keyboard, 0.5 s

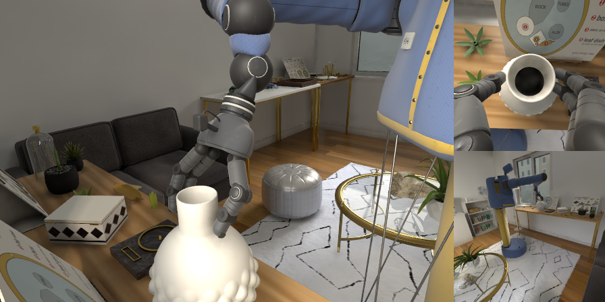R -61 276 469, -39 84 -37, -69 0 72, 86, tips 0 -55 177, 15 54 178, -15 54 178. Base. Camera 1306, -2 33 94, 100 5 0

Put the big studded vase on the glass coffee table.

> f1 s1 x24 thumb 0 12 0 index 0 -13 0 middle 0 -13 0
